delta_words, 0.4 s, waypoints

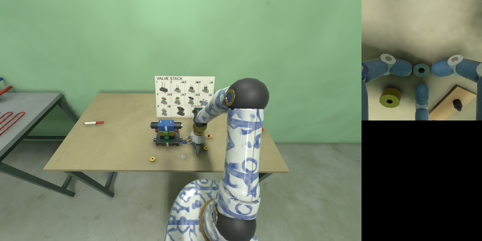R 99 723 430, 0 100 0, 2 0 100, 29, tips 0 -23 133, 19 11 133, -19 11 133. Base. Head 0 48. Camera 731, 0 74 67, 100 0 0

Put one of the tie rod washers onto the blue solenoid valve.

R down 10 tipaway 0 close 4t500502500i497498500m503498500 B500500500
